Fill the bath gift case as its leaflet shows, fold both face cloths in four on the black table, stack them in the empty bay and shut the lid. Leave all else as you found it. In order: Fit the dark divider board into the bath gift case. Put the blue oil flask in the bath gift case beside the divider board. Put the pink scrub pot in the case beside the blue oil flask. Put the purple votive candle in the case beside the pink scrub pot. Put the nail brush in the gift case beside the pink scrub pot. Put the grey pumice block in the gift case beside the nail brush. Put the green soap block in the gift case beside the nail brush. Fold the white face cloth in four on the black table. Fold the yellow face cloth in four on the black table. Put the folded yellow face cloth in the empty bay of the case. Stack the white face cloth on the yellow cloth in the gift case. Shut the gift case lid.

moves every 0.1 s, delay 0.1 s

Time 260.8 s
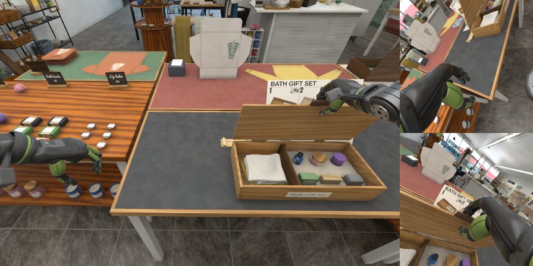C543 R598584366501590545517456588028t515525625i523568626m506568626r490540566l478539560e631572258 L426603320500600500430500429041t515481624i524425626m507426625r490460566l479461560e368555240 E500543

R501520459507504503500
R501523461507504503500
R500528463508504503500
R499531465508504503500
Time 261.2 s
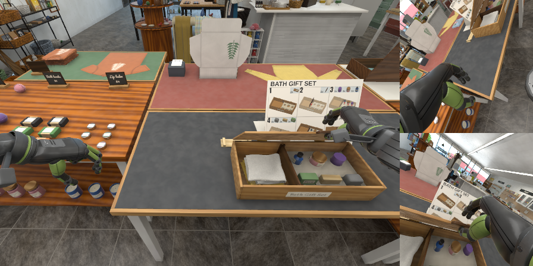C543 R598595350501583555525446581029t515525625i523568626m506568626r490540566l478539560e636557241 L426603320500600500430500429041t515481624i524425626m507426625r490460566l479461560e368555241 E500543

R500533469507504504500
R501534472508504504500
R501536475508504504500
R501537478508504504500
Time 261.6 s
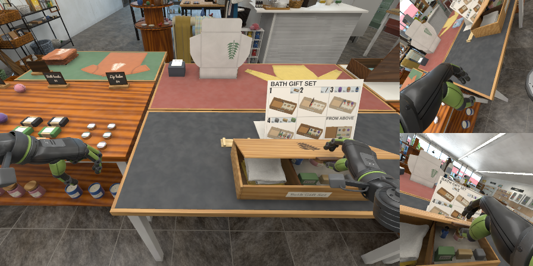C543 R599610337500576565532439572029t515525625i523568626m506568626r490540566l478539560e637553238 L426603320500600500430500429041t515481624i524425626m507426625r490460566l479461560e368555241 E500543

R501534482507504503500
R500529487506503503500
R500524491505502502500t500501499
R500520493504502501500t500502499
